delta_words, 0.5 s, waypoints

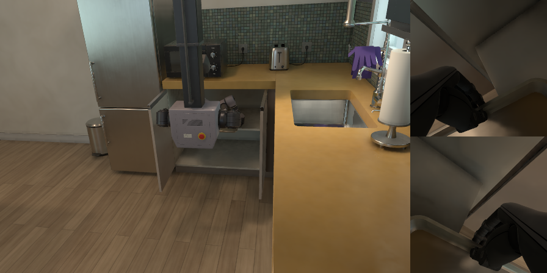R 222 1000 2457, -21 98 5, 93 21 -31, 1, tips 15 39 123, 21 55 125, 5 55 125, -12 61 122, -31 59 109. L -147 1000 2532, 21 98 -4, 97 -21 -8, 0, tips 15 -40 124, 21 -56 125, 5 -56 126, -12 -62 122, -31 -60 109. Base. Camera 1528, -2 41 91, 100 6 0

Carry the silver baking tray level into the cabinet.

R up 2 near 1 tipaway 0 close 1t506523490i499483492m500490495r501491496l499500500 L up 2 near 1 tipaway 0 close 1t506476489i499517492m500512493r501507497l498501500 B639498496
